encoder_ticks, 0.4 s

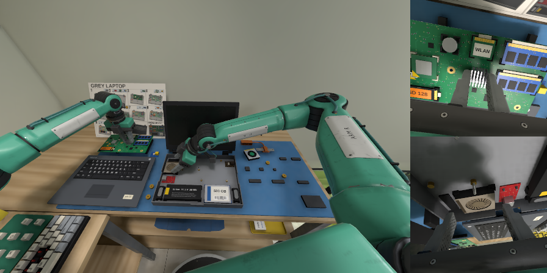R joints 93 34 -107 115 -101 35 9, 529 21 855, 16 62 -76, -97 25 0, 70. L joints 84 35 -82 75 85 -92 25, 710 240 874, -1 -1 -100, -25 -97 1, 23. Torso joints 542. Base. Camera 139 -18 1340, 73 -17 -66, -23 -97 0
3109,2434,828,3352,904,2446,2154,70,3006,2445,1110,2902,3012,996,2333,23,542,0,0,2048

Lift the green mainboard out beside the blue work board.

3107,2435,827,3352,899,2444,2155,70,2983,2398,1110,2793,2991,1026,2270,0,543,0,0,2048
